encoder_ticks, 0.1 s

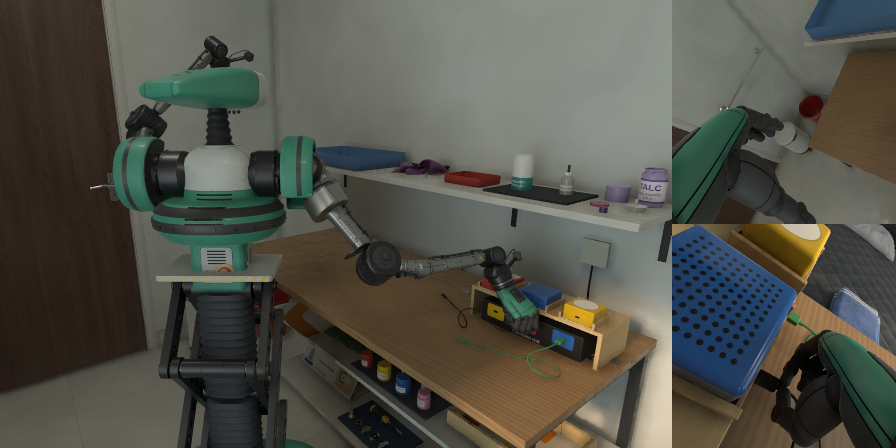R joints -26 32 70 70 10 -77 80, -14 -794 38, 18 -3 -98, -78 -61 -12, 0, tips 17 37 107, 20 52 108, 7 44 67, -10 42 60, -21 40 54. L joints 114 20 -54 79 68 -115 49, 484 77 625, 0 0 -100, -100 0 0, 96, tips 15 12 123, 21 -106 124, 4 -106 125, -13 -107 122, -28 -104 102. Torso joints 326. Base. Camera -1097 -320 636, 97 2 -26, 2 -100 -1
1752,2414,2849,2849,2162,1177,2957,0,17,37,107,20,52,108,7,44,67,-10,42,60,-21,40,54,3343,2279,1431,2943,2816,737,2600,96,15,12,123,21,-106,124,4,-106,125,-13,-107,122,-28,-104,102,326,0,0,2048

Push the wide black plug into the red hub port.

1757,2421,2846,2842,2161,1178,2959,0,18,40,105,20,49,106,7,44,67,-10,41,60,-21,40,54,3343,2278,1430,2942,2816,737,2600,96,15,12,123,21,-106,124,4,-106,125,-13,-107,122,-28,-104,102,326,0,0,2048
